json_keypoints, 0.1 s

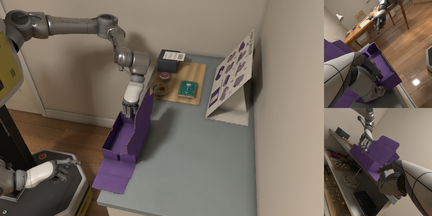R 455 -222 821, 43 32 -85, 67 51 53, 0, tips 27 86 102, 31 118 131, 6 44 70, -10 41 64. L 604 112 864, 0 0 -100, 4 100 0, 17, tips 16 -33 134, 25 -67 135, 7 -67 135, -11 -45 65. Base. Camera 930 -695 1689, -17 72 -68, 98 22 -1
{"right": {"points": [403.9, -259.8, 923.0, 448.4, -226.9, 816.0, 461.8, -216.6, 826.7], "thumb": [27.2, 85.6, 102.1], "index": [30.6, 118.5, 131.3], "middle": [5.6, 43.7, 70.2], "ring": [-10.3, 40.8, 63.5]}, "left": {"points": [603.2, 112.9, 984.2, 604.5, 131.1, 864.1, 602.9, 93.7, 864.3], "thumb": [15.7, -33.0, 134.1], "index": [25.0, -66.7, 135.1], "middle": [7.0, -66.6, 135.0], "ring": [-11.2, -45.0, 64.5]}, "base": [0.0, 0.0, 0.000]}

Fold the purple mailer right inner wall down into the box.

{"right": {"points": [380.4, -250.6, 884.2, 438.7, -216.1, 784.7, 452.0, -208.0, 797.3], "thumb": [27.1, 84.8, 102.8], "index": [31.0, 117.8, 131.5], "middle": [6.3, 43.5, 68.8]}, "left": {"points": [606.5, 93.0, 1005.5, 606.9, 116.5, 885.4, 607.0, 68.6, 885.6], "thumb": [14.7, -27.0, 134.1], "index": [25.0, -73.7, 135.1], "middle": [7.0, -73.6, 135.0], "ring": [-11.2, -44.0, 69.5]}, "base": [0.1, 0.1, 0.000]}
